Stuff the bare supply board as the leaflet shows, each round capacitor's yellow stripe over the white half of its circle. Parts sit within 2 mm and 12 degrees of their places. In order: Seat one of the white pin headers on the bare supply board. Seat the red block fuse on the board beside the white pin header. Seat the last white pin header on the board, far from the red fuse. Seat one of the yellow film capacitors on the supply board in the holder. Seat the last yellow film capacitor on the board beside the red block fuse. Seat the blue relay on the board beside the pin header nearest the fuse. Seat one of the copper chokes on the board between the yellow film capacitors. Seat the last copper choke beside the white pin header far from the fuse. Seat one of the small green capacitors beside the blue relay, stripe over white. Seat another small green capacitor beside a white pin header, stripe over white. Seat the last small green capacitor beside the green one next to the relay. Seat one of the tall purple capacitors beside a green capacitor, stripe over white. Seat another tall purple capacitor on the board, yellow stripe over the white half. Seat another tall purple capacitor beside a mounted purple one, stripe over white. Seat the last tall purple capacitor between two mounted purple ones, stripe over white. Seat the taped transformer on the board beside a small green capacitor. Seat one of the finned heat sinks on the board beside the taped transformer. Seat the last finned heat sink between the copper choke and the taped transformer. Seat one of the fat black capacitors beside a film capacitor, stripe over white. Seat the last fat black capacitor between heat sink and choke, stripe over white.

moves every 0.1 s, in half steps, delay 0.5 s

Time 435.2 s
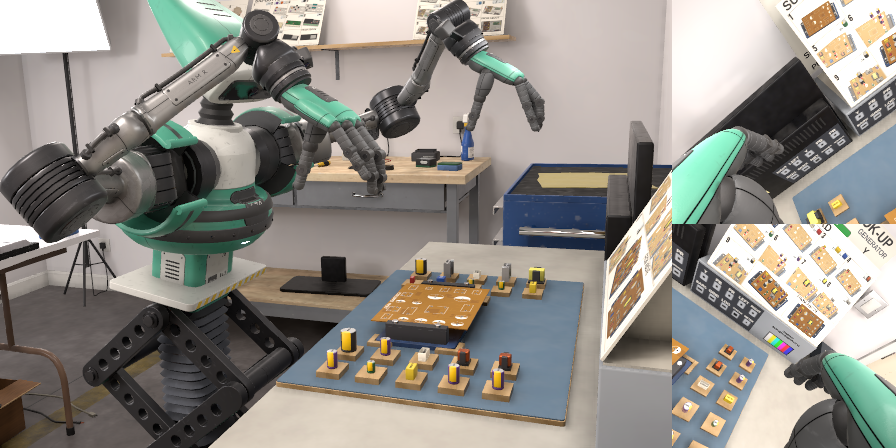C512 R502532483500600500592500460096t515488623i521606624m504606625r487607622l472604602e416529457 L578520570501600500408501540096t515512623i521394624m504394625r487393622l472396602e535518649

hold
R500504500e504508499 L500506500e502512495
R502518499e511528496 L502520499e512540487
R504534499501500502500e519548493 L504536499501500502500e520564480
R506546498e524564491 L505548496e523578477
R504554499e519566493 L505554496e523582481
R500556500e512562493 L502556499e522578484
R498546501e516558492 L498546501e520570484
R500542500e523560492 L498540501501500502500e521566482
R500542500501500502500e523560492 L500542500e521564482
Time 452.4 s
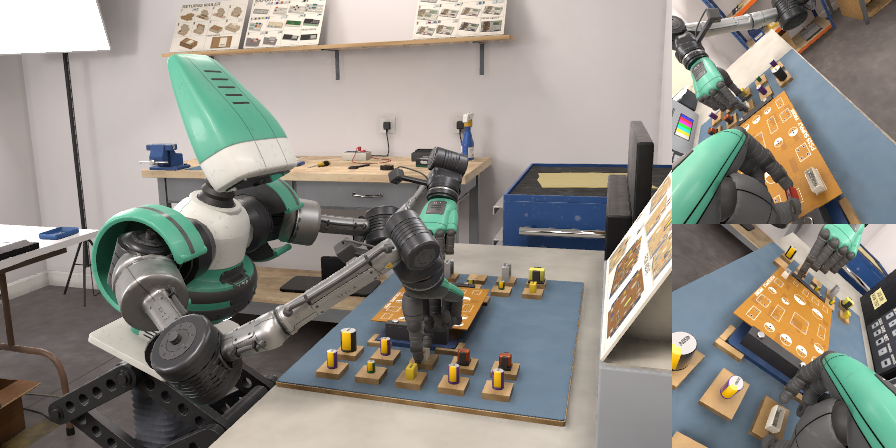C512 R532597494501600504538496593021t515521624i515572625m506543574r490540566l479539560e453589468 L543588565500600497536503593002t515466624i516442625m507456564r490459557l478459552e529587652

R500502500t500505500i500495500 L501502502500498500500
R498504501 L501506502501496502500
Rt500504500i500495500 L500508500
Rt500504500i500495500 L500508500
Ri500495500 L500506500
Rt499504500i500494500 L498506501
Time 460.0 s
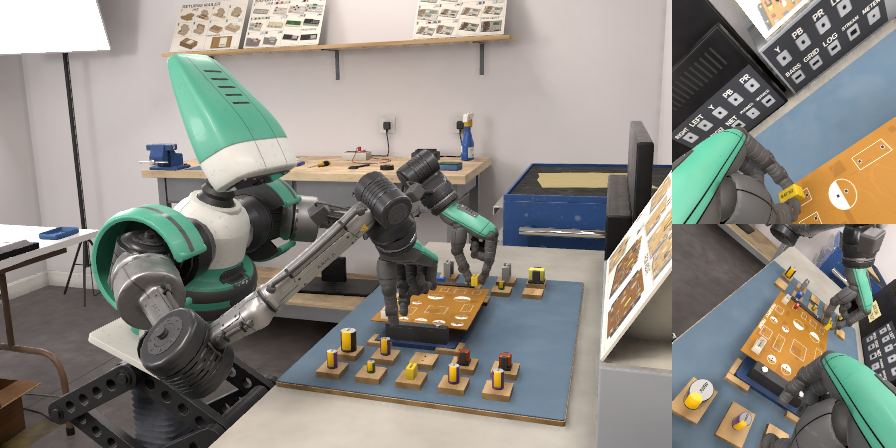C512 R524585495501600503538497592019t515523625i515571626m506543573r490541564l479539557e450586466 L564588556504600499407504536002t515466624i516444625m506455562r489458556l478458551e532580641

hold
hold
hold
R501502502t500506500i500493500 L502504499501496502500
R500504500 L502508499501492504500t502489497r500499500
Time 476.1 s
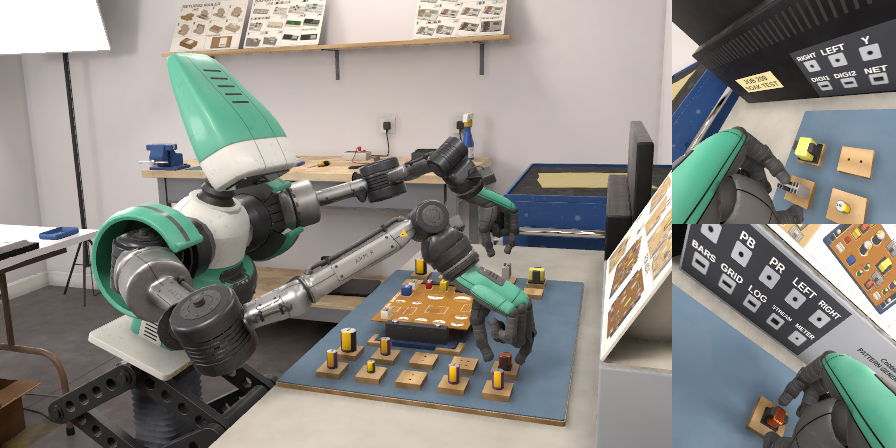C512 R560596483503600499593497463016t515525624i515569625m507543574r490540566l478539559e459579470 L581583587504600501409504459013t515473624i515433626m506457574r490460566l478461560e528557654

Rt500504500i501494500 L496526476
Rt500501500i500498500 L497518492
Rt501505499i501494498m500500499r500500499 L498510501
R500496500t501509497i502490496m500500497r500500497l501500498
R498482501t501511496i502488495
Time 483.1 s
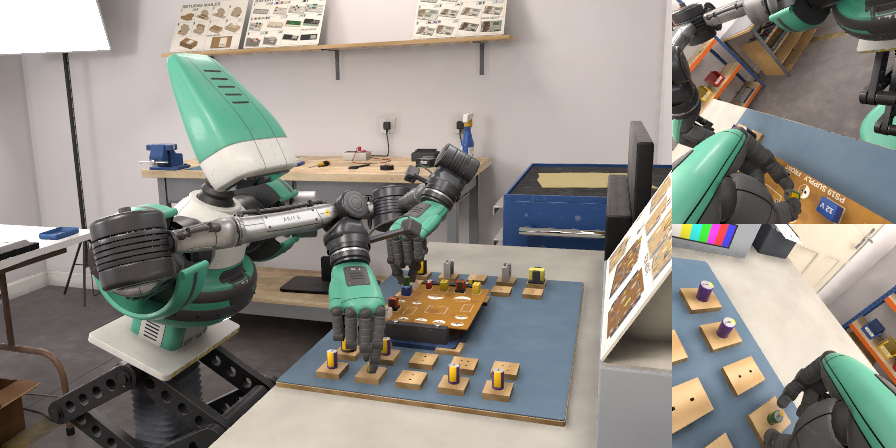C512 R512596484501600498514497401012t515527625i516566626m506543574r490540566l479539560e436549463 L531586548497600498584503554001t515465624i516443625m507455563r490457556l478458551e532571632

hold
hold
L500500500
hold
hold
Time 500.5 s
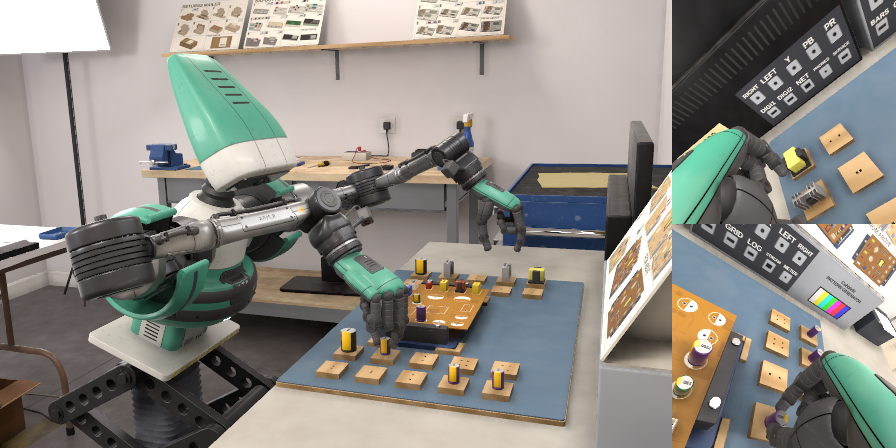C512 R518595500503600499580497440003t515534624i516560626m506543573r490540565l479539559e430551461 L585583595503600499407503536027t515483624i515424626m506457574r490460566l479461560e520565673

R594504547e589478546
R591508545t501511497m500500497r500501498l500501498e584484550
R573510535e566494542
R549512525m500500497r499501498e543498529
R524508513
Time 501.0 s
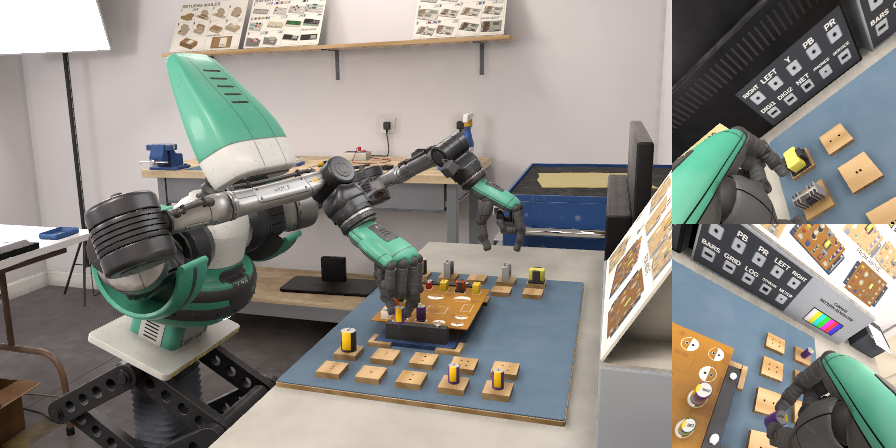C512 R527584504503600499580497440002t515534624i516559625m506544569r491540560l479540555e438544466 L585583595503600499407503536027t515483624i515424626m506457574r490460566l479461560e520564673

Rm500501498r499501499l500501499
hold
hold
R500502500499504498500r500502499
R498506501497506497500
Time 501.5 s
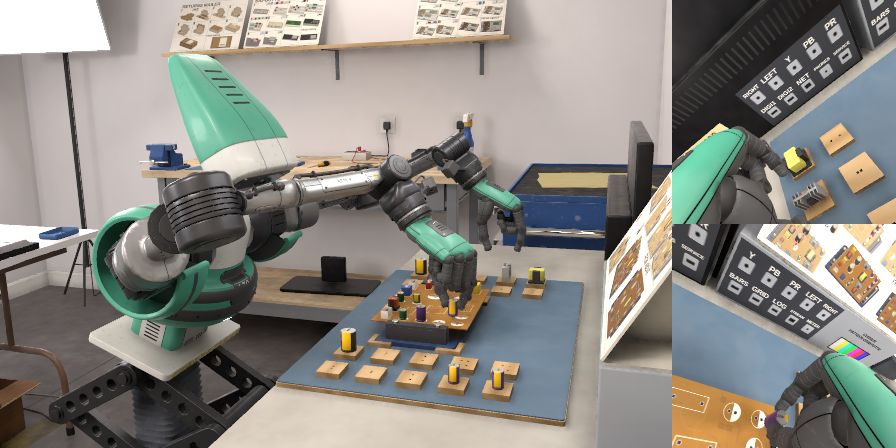C512 R548586515502600499580497440003t515534624i516559625m507544565r490541557l479540552e458540477 L585583595503600499407503535027t515483624i515424626m506457574r490460566l479461560e520565673

R498508501
R500506500
R500508500
R498508501
hold
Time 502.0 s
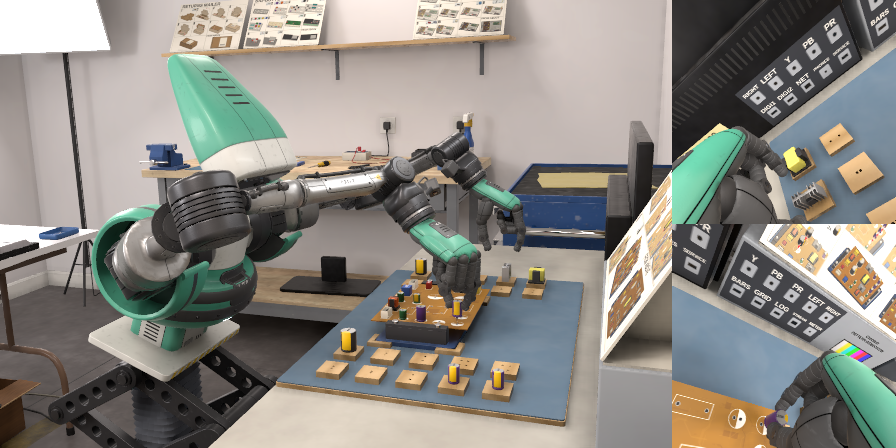C512 R548586515504600499579496439003t515534624i516559625m507545563r490542556l478541551e459540478 L585583595503600499407503536027t515483624i515424626m506457574r490460566l479461560e520565673

hold
hold
R500502500t501506498i501494498 L529502487
R500504500t500501500i500499500 L561508475
Rt500499500i500501500 L576524470
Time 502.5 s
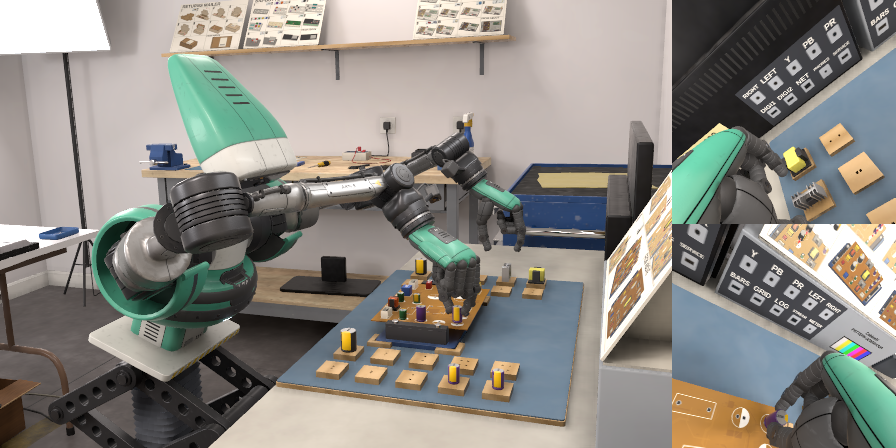C512 R548589515504600497578495438003t515534624i516559625m507545563r490543556l478541551e459541478 L585583595503600499407503536027t515483624i515424626m506457574r490460566l479461560e520565673

Rt500498500i500502500 L571534472
R500486500t500498500i500502500 L541528483
R499474496t500497500i499503500 L513518495
R493472481t500494500i499506500m500499504r500498504l500500502 L503506501
R490482461r500499503l500499503 L499502503
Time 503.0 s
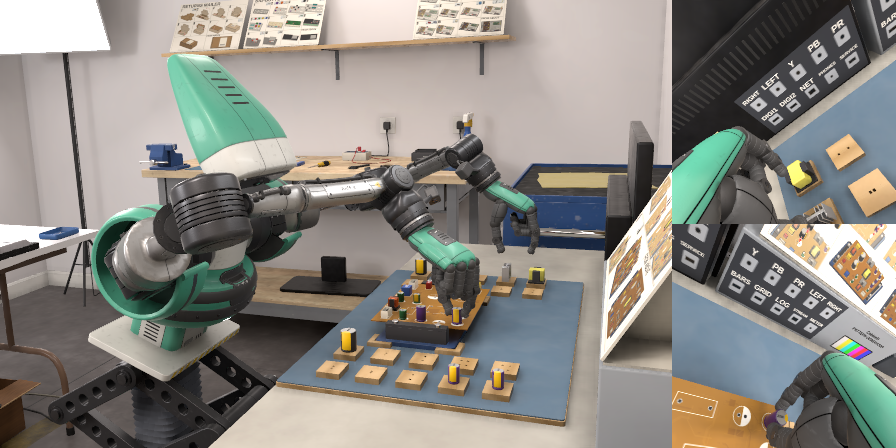C512 R548590515504600497578495438005t515533624i516560626m507545563r490543556l478541551e459541478 L593585592503600499407503536027t515483624i515424626m506457574r490460566l479461560e523565669

R486492433503498501500m500499508r500498507l501498506
R482496411r500500504l501498505e447516460
R479498401m500501504r500500504l500500503e444514463
R479502401500498500500m500500502r500500502l500500502e447520466
R480516403m500500502r500500502l500500502e448526468 L500500500
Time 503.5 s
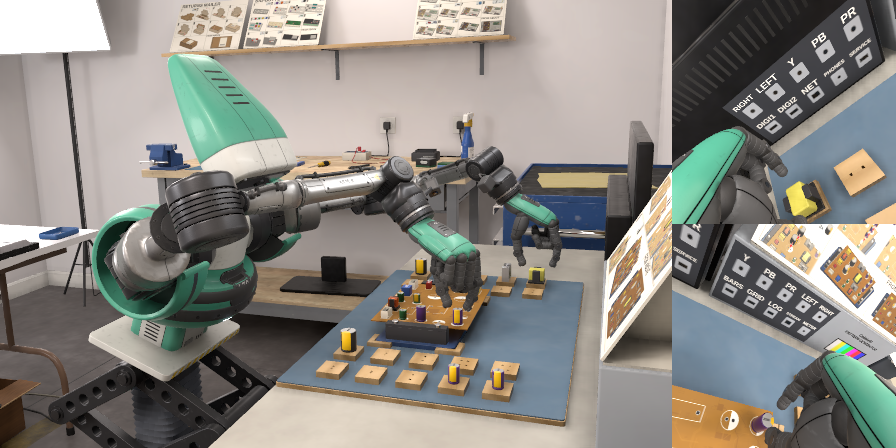C512 R548585512505600497578495438012t515528624i515566626m507544565r490542558l478541552e458541477 L601590589503600499407503536027t515483624i515424626m506457574r490460566l479461560e527567662

R480528405
R483534425m500500502r500499501
R488534449501498502500r500499501
R493528475
R499520492
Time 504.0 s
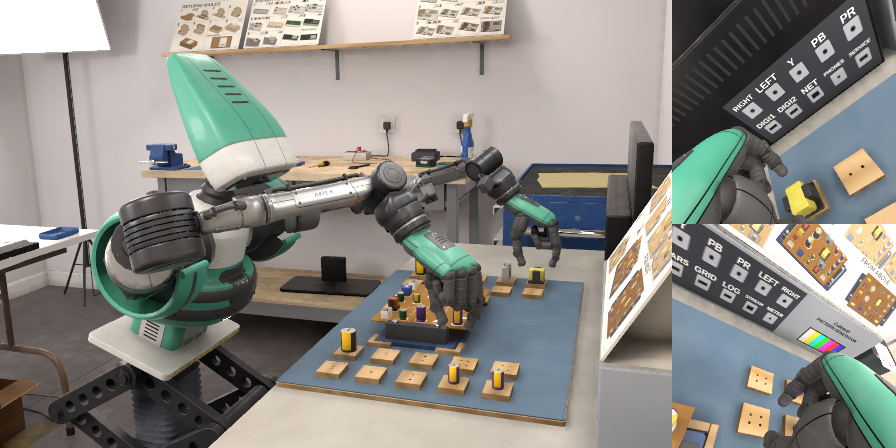C512 R543585488504600499579496439015t515526624i515568626m507544572r490541564l478540558e445545468 L601590589503600499407503536027t515483624i515424626m506457574r490460566l479461560e526567662

R500510500r500500501
hold
hold
R499502503t500503500i500496500
Rt500505500i500494500
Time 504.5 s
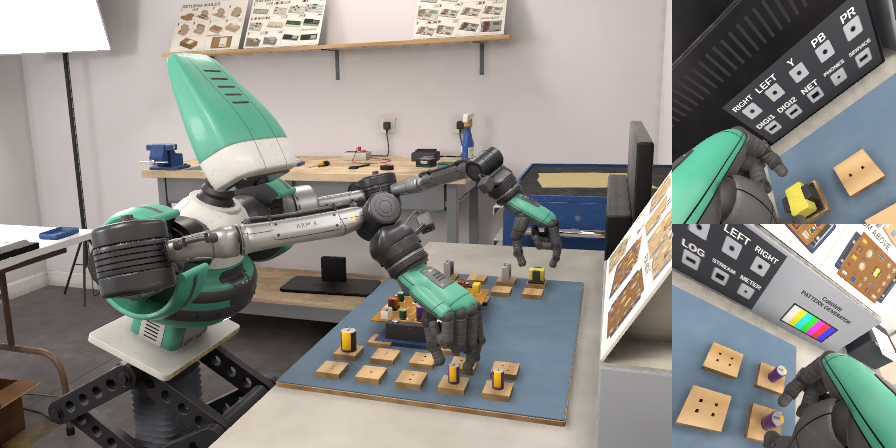C512 R540594473503600499580497440015t515526624i515568626m507543574r490540565l478539559e437552462 L601590589503600499407503536027t515483624i515424626m506457574r490460566l479461560e527567662

R500502500t500505500i500494500
Rt500504500i501493500
Rt500504500i501493500
Rt500504500i501493500
Rt500501500i500497499
R498496501t500505498i501493497m500500499r500500499
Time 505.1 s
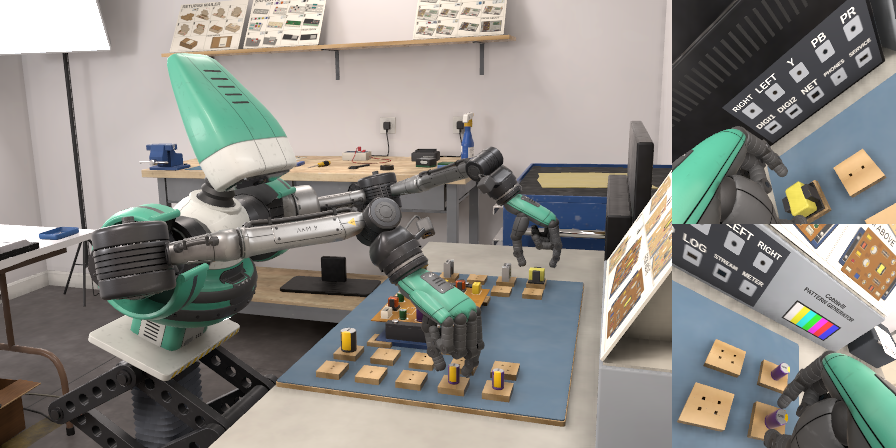C512 R540595473503600499580497440011t515528624i515565626m507543574r490540566l478539559e437552462 L601590589503600499407503536027t515483624i515424626m506457574r490460566l479461560e527567662

R498482501t501509497i502489496m500500497r500500497l501500497
R499464504t501512496i502488496
R504448524m500500497r500500497
R511440547t501512497m500500497r500500497l501500498e524464519
R519444580i502488496m500500497l501500498
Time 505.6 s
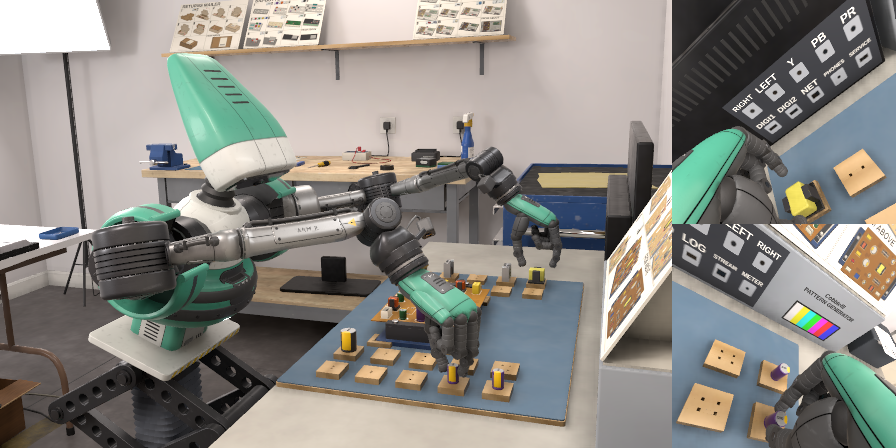C512 R540595473503600499580497440004t515532625i516559627m507543574r490540566l478539559e437552462 L601590589503600499407503536027t515483624i515424626m506457574r490460566l479461560e527567662

R526454606499500498500m500500497r500500497l500500498
R527474616m500500497r500500497l500500498e557464541
R528492618
R528498618m500500497r500501497l500501498
R526500612
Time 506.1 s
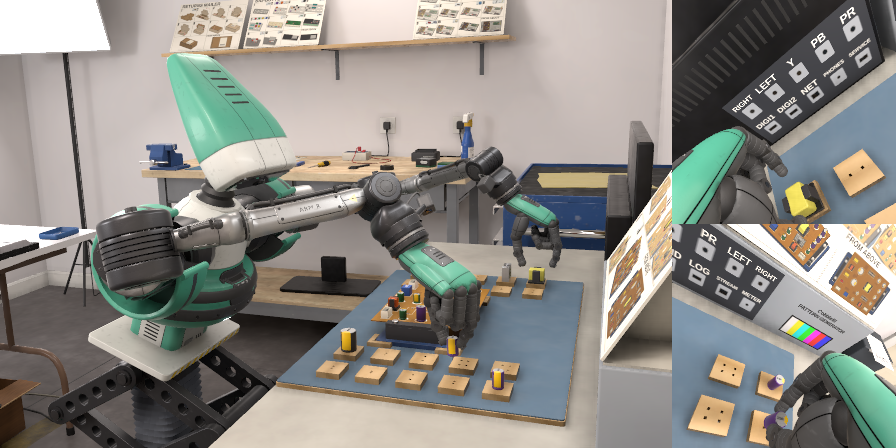C512 R541585478503600499580497440003t515532624i516558626m507544570r490540562l479539556e439548464 L601590588503600499407503536027t515483624i515424626m506457574r490460566l479461560e527567662

R520504589e547482547
R512512562m500501498r499501499l500501499
R505522532
R501534508
R499530498r500501499l500501499
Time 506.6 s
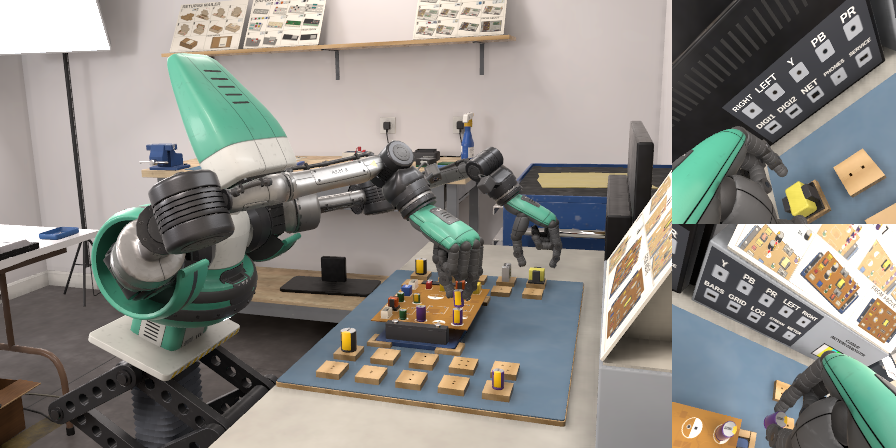C512 R548579508504600499580496440003t515532624i516558626m507544566r490540558l479540553e455539476 L601590589503600499407503535027t515483624i515424626m506457574r490460566l479461560e527567662

R499518498
R500508500
hold
hold
hold
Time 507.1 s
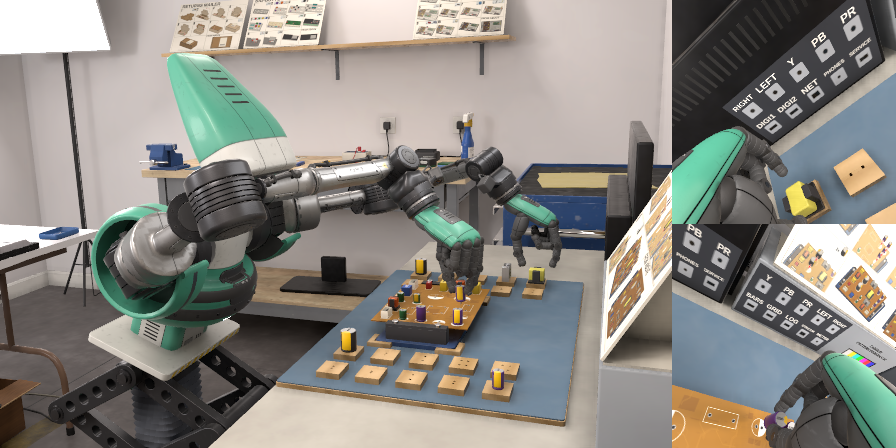C512 R551584523504600499580496440004t515532624i516558626m507545563r490542557l478541551e463538483 L601590589503600499407503536027t515483624i515424626m506457574r490460566l479461560e527567662

R502500499502504506500
R504504499503508509500
R502506499
R500508500
R497508499501500502500
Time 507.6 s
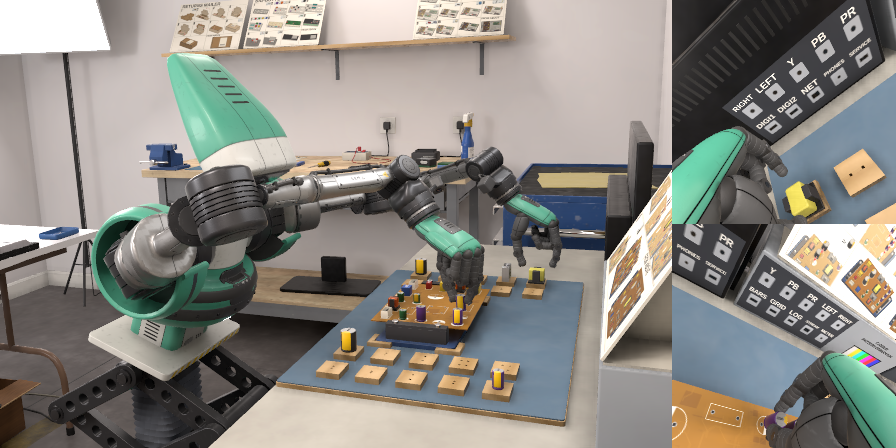C512 R552586523504600499580496440004t515532624i516558626m507545563r490542556l478542551e464539483 L601590589503600499407503536027t515483624i515424626m506457574r490460566l479461560e527567662

R498508501
hold
hold
hold
R500500500t501506498i501494498 L498510501
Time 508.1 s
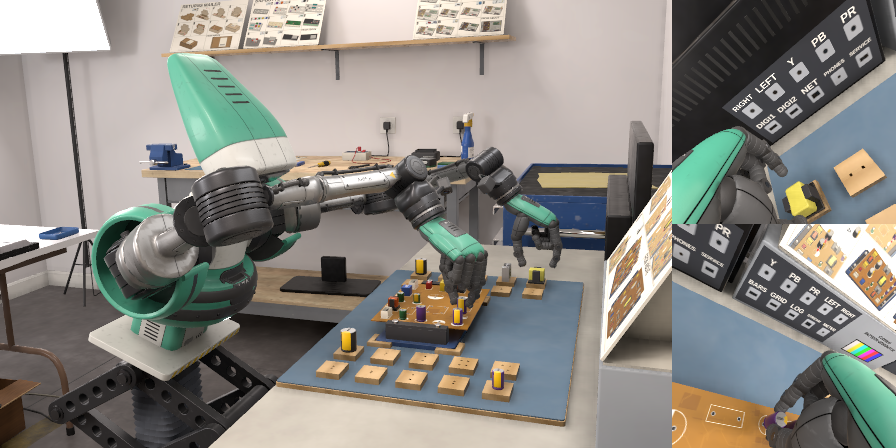C512 R552588523499600500578501437004t515532624i516558626m507545563r490542556l478542551e465540484 L601590589503600499407503535027t515483624i515424626m506457574r490460566l479461560e527567662

R500504500t500501500i500499500 L496520501
Rt500499500i500501500 L498522501
R498498501t500498500i500502500 L500518500
R497486499t500498500i500502500
R499474496t500497500i499503500
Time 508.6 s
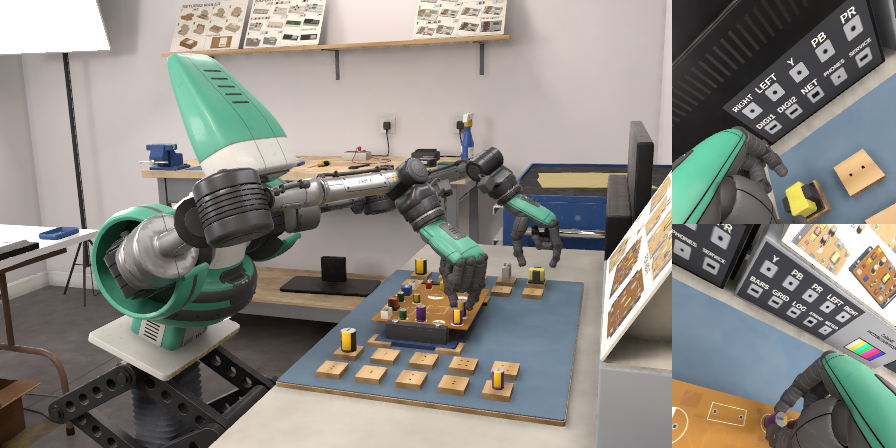C512 R552589523499600501578501437004t515532624i516558626m507545563r490542556l478542551e466540484 L601590589503600499407503536027t515483624i515424626m506457574r490460566l479461560e527567662

R500466483499506498500t500494500i499508500m500500502r500500503l500498503e490484502
R500464466499514498500t500496500m500499507r500499504l500499503
R501476444499522498500t500498500m499500505r500498507l500499503
R502492429499528498500m499500503l501498504
R502500418499532498500m500498504r500500504
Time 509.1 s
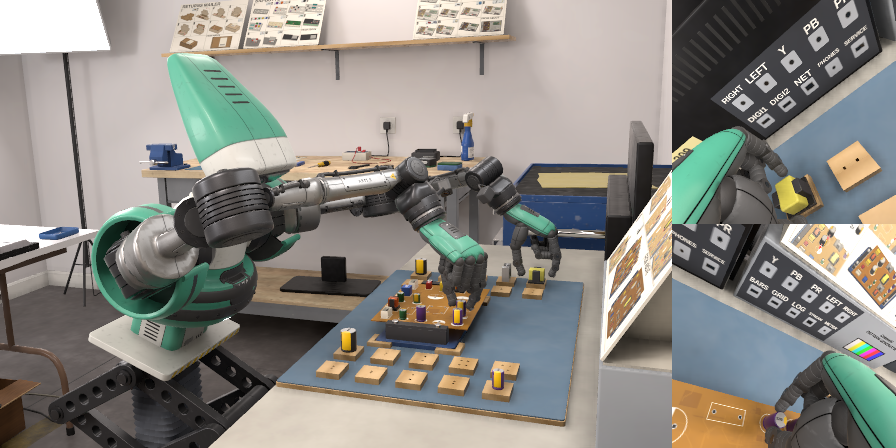C512 R552588523499600501578501437008t515529625i516560626m507545563r490542556l478542551e466540484 L601595589503600499407503536027t515483624i515424626m506457574r490460566l479461560e526569663

R502500412497534499500m500498504r500500502l501499503e493502492
R503500409497536499500m500499504r500500502e496502495
R504498411497536499500r500500502l500500502e499502498
R502500412497536499500e499504498
R502502412497536499500m500501501r500500501l500500502 Le497494503
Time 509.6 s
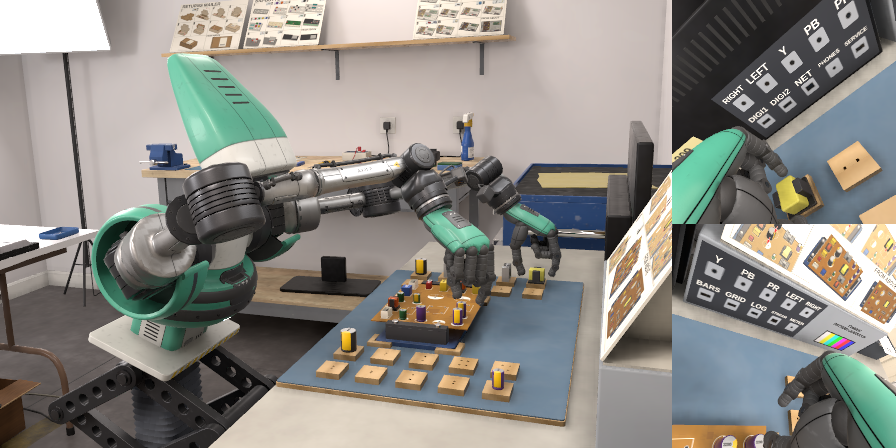C512 R552582509500600500565500424016t515525625i515568626m506544569r490540563l478539556e463539483 L601595589503600499407503536027t515483624i515424626m506457574r490460566l479461560e526569663

R501524416497532499500m500501501
R502546423497530499500m500501501
R501550438497524499500
R501538457497516499500
R501526478497510499500
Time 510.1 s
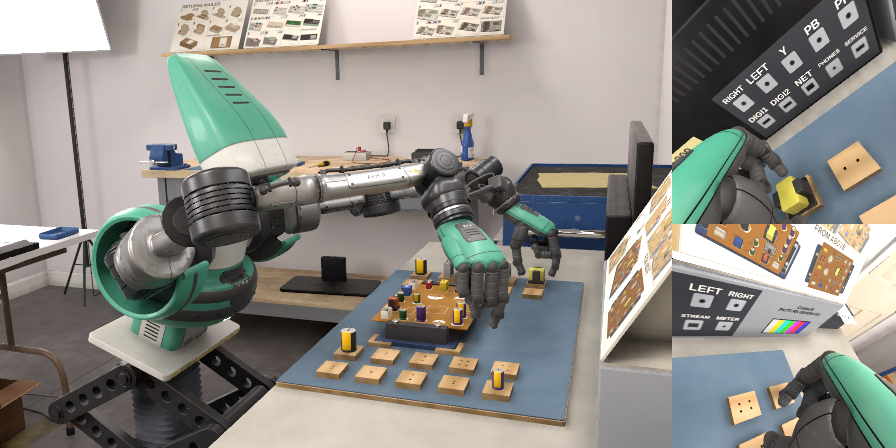C512 R553582484501600499536498407015t515525625i515568626m506542573r490541566l478539559e462540481 L601595589503600499407503536027t515483624i515424626m506457574r490460566l479461560e526569663

R498518494 L498498501
R498510501500500500500
hold
hold
R501500502t500504500i500495500
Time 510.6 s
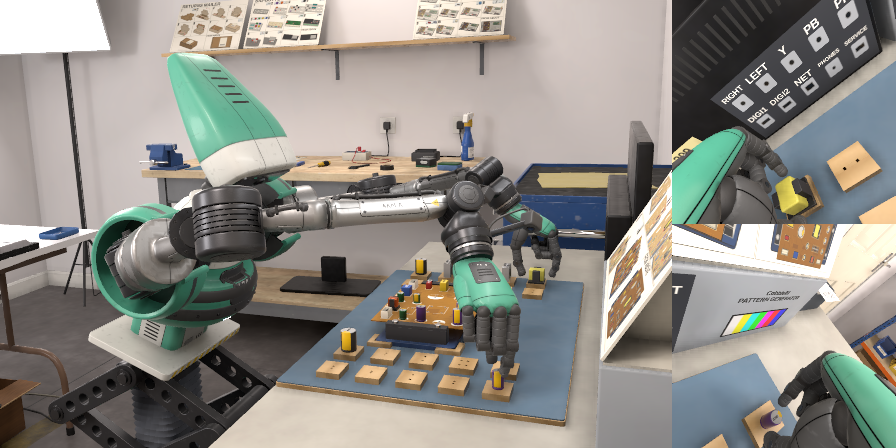C512 R554592467502600497514497401016t515525625i515568626m506543574r490540566l478539560e464545480 L601595589503600499407503535027t515483624i515424626m506457574r490460566l479461560e526568663

R501502502t500506500i500493500
Ri500492500
Rt500505500i501492500
Rt500505500i501492500
Rt500503500i501497499
Rt500504498i501493497l501500499
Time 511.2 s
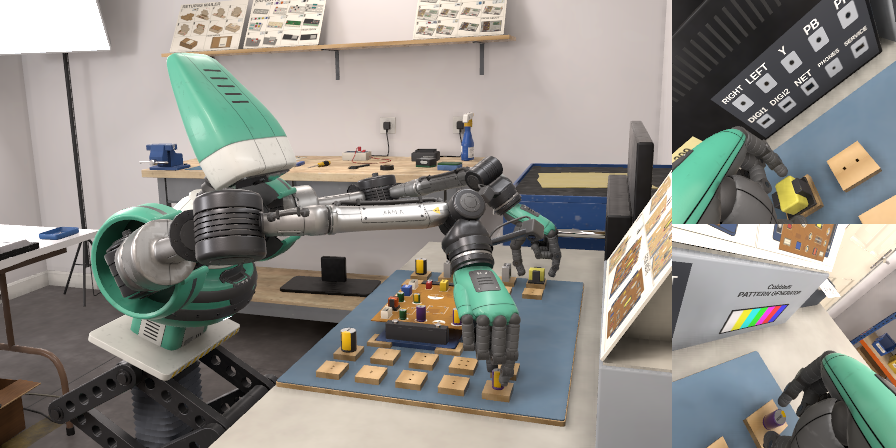C512 R554595467502600497514497401014t515526625i515568626m506543574r490540566l478539560e465547479 L601595589503600499407503536027t515483624i515424626m506457574r490460566l479461560e526568663

R500498500t501509497i502489496m500500497r500500497l501500498
R500482500t501512496i502486495l501500497
R499464503500498500500i502488496m500500497r500500497
R496448508500488500500t501513496i502488496m500500497r500500497l501500497
R495444515500474500500m500500497r500500497e476474494
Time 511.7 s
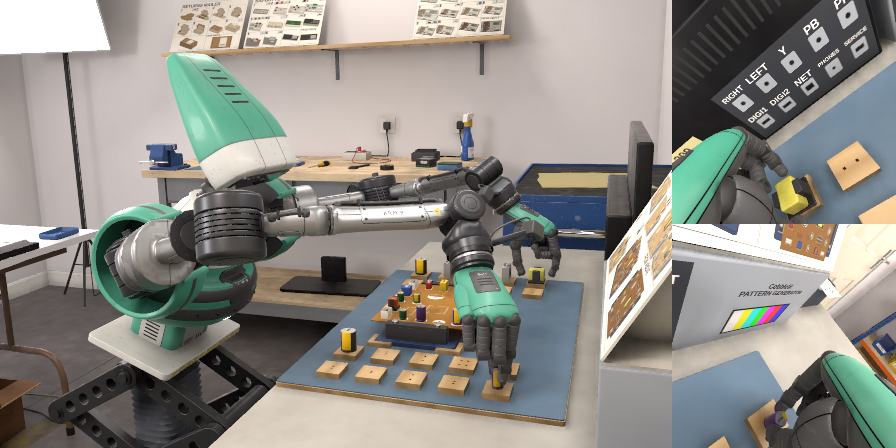C512 R554595467502600497514497401005t515532625i516559627m506543574r490540566l478539560e465547479 L601595589503600499407503536027t515483624i515424626m506457574r490460566l479461560e526568663

R493464522500460500500m500500497r500500497l500500498e462478482
R491488529500450500500t502512497m500500497r500500497l500500498
R491498533500440500500
R490500536500436500500m500500497r500501497l500501498
R490498538502434499500
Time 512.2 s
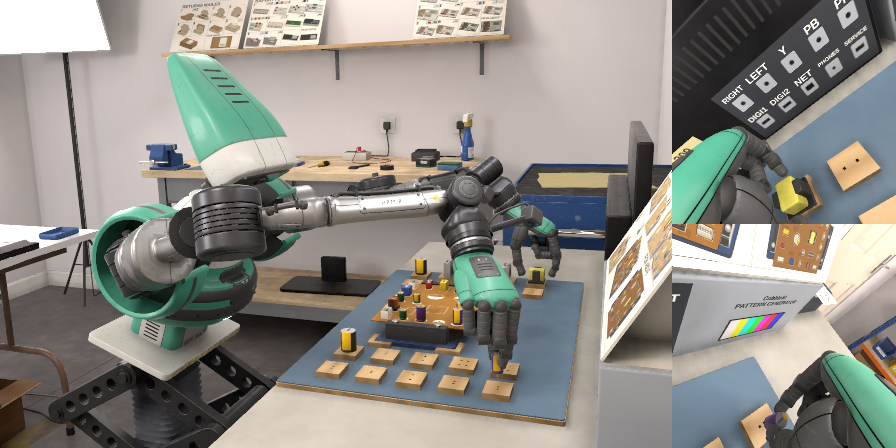C512 R554588468502600497518497402003t515532624i516557626m506544570r490540563l479539556e464545480 L601595589503600499407503536027t515483624i515424626m506457574r490460566l479461560e526568663

R490500538502434499500m500500497e458512473
R490500536502436499500m500501498r500501499l500501499
R490498536502436499500
R490500536500434500500
R490500536500434500500r499501499l500501499
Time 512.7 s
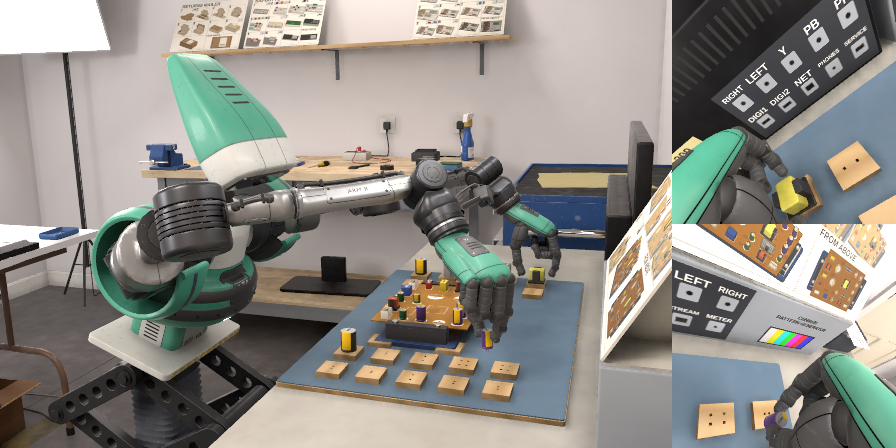C512 R552584476503600497562496422003t515532624i517558626m506544566r490540558l479539553e453543472 L601595589503600499407503536027t515483624i515424626m506457574r490460566l479461560e526568663

R490500536502434499500
R490500536502434499500e495516493
R489500534500434500500
R490498536500434500500
R490500536501434502500
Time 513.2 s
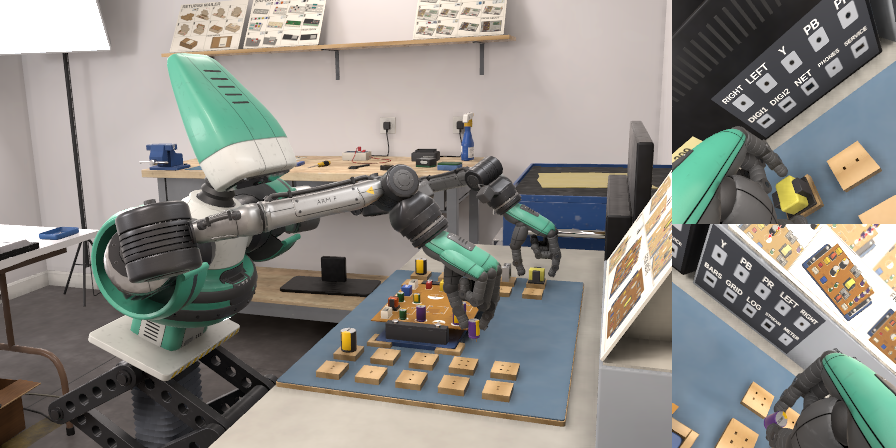C512 R549584487504600499598496479004t515532624i517558626m507545563r490542557l478541551e443550465 L601595589503600499407503536027t515483624i515424626m506457574r490460566l479461560e526568663

R492500535500434500500
R492500535500434500500e534512511
R490500538500434500500e540510515
R490498538500434500500e541508519
R492500535500434500500e549508525
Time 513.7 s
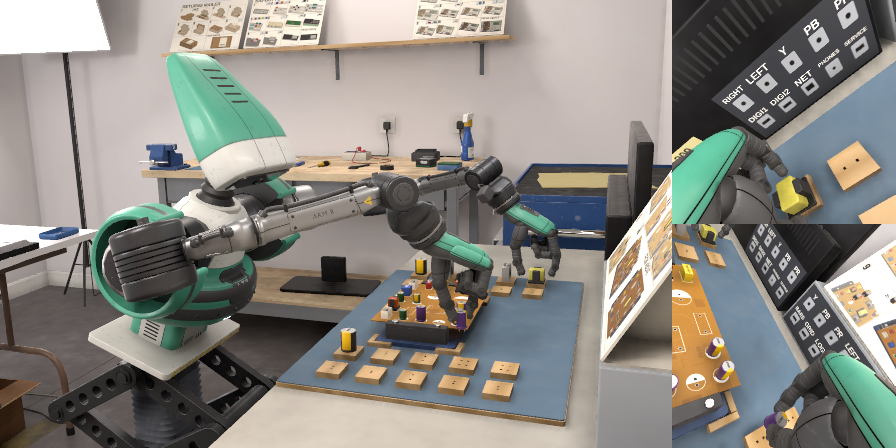C512 R546584496504600502594496534004t515532624i517558626m507545563r490542556l478542551e443553464 L601595589503600499407503535027t515483624i515424626m506457574r490460566l479461560e526568663

R492500535500434500500t503512497r500501500e553508529
R492500535500436500500e553502534
R493502532500440500500
R492504531500444500500
R494510525500454500500
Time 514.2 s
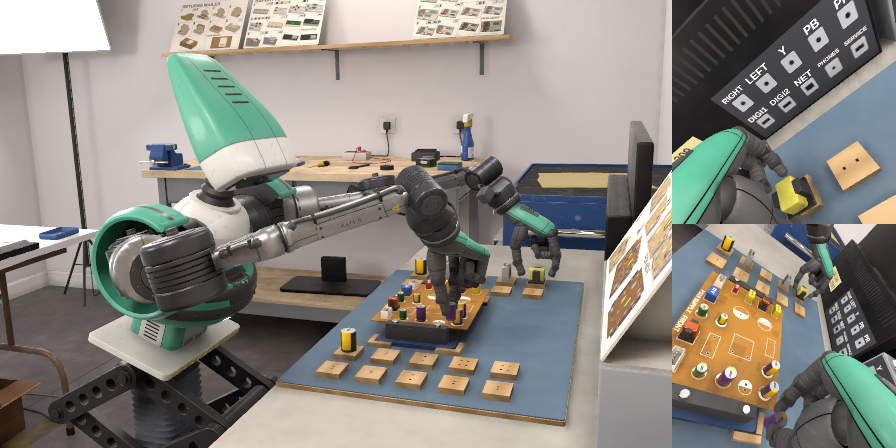C512 R544584506502600503557496582004t515532624i517558626m507545563r490542556l478542551e453557467 L601595589503600499407503536027t515483624i515424626m506457574r490460566l479461560e526568663

R496512518500468500500
R497508510498484501500
R497502503498494501500
hold
hold
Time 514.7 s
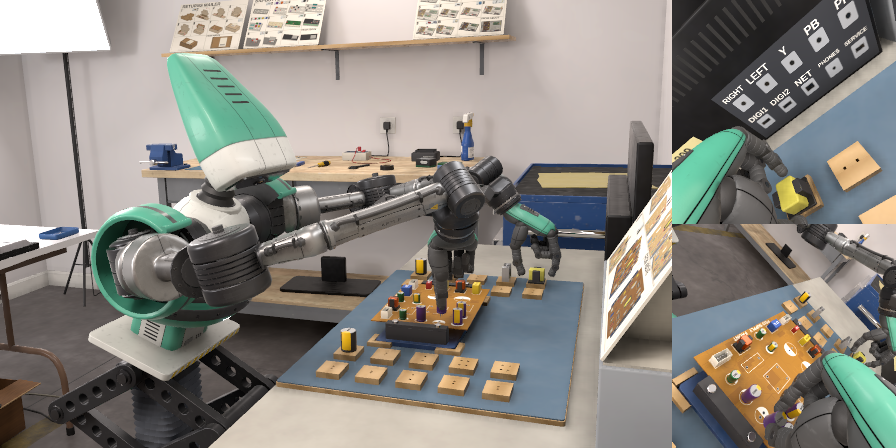C512 R542584515500600504502496600004t517532625i517558626m507545563r490543556l478542551e466558476 L601595589503600499407503535027t515483624i515424626m506457574r490460566l479461560e526568663

R501502502495500498500 L500502500t500497500i500504500
R499506504492498495500 L500504500498500501500t500495500i500506500
R499506503492498496500 Li500506500
R500506500 L498500501t500496500i500506500
R500508500 Lt500496500i500506500
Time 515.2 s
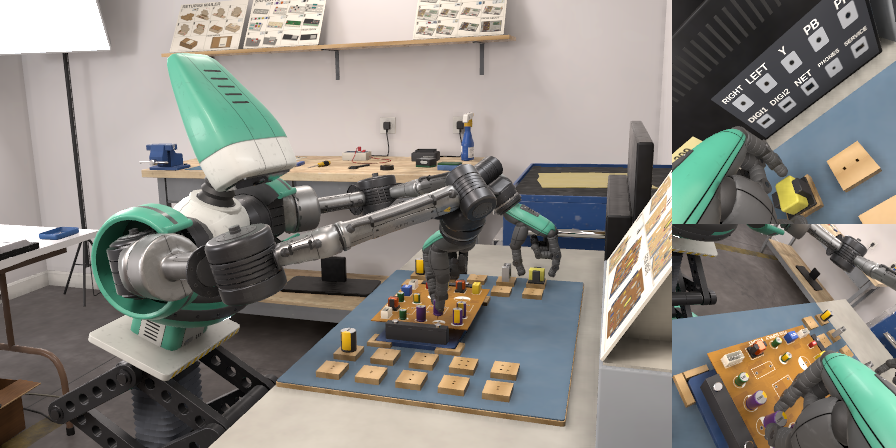C512 R541586518500600503486497599004t517532625i517558626m507545563r490543556l478542551e470559479 L601595589503600499407503536027t515483624i515424626m506457574r490460566l479461560e526568663

R500508500 Lt500496500i500506500
R498504501 Lt500496500i500500499
Lt500497499i501505498
Lt500493498i501510497m500500498r500500498l500500498
Lt501490497i502514497m500500497r500500497
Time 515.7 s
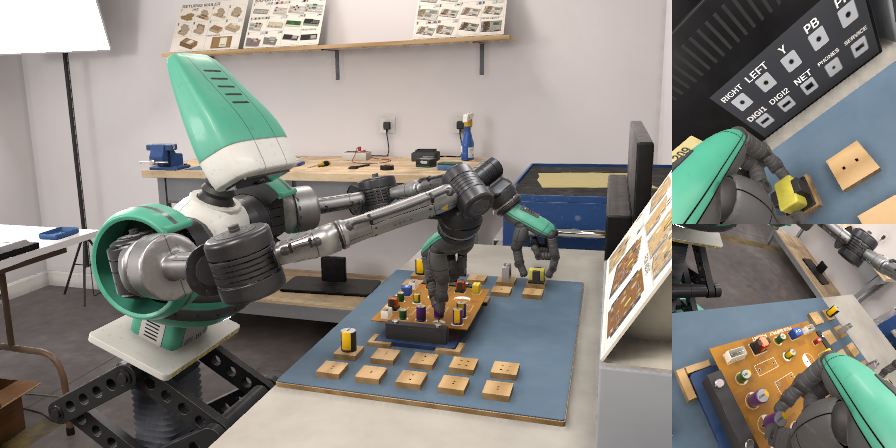C512 R541588518502600498485502599004t517532625i517558626m507545563r490543556l478542551e469559479 L601596589503600498407503535020t515478624i515430626m506457574r490460566l479461560e526568664

Lm500500497l501500497
Lt501489498m500500497r500500497
Rt501509497i501491497 L498496501m500500497r500500497l501499497
R500502500t500503499i500497499 L498482501m500500497
R500504500t500499500i500501500 L497462497m500500497r500500497l500500498
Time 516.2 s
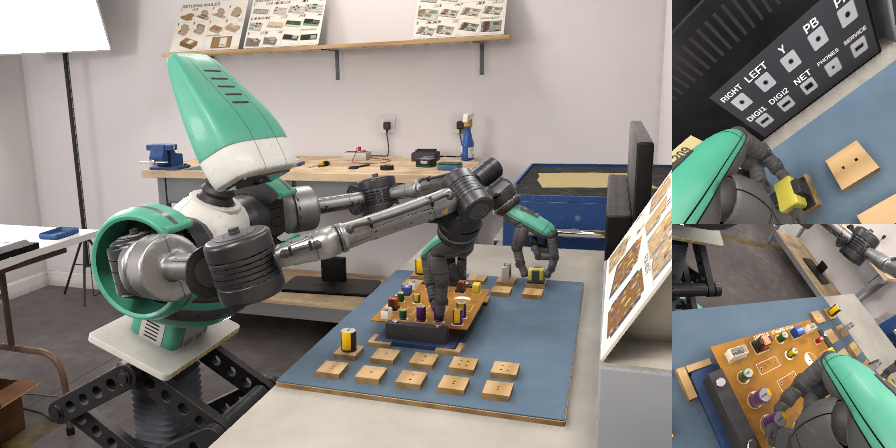C512 R541589518502600498485502599004t517532625i517558626m507545563r490543556l478542551e469560479 L601596589503600498407503535016t515476624i515433625m506457574r490460566l479461559e526568664

Rt500499500i500501500 L484446485m500500497l500500498
R497498499t500498500i500502500 L466440470i501511497m500500497r500499497l500500498
R497486499t500498500i500502500e501488502 L449452453
R497474499500502500500t500495500i499507500m500500502r500499501l500499501e498482501 L436470440m500499497r500499498l500499498e503478480
R485470495502510499500t499491500i499511500m500499505r500500503 L426486431
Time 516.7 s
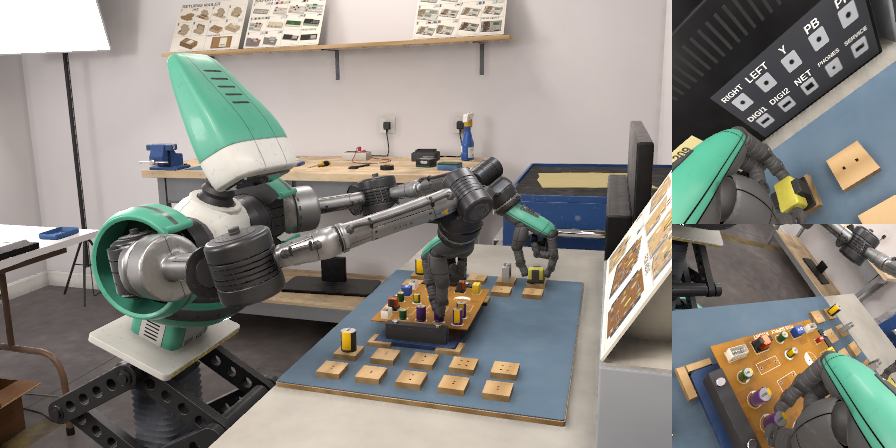C512 R541589518502600498485502599004t517532625i516558626m507545563r490543556l478542551e469560479 L601595589503600499407503535016t516476624i516433625m506457569r490460561l479460555e526568663

R467474486503520501500t499492500i499511500m500499504r500498506l501498505 L420494427
R448484474503536501500i499507499m500498505r500499504l501499504 L419498423m500499499r500499499l500499499
R431494468503548501500m500500506r500497504l501498504 L419498423
R424498466504554501500m500500506r500498504l500499504e383506436 L417498424e509484450
R422498467504554501500l500500504 L417498424499500498500r499499499e507480444
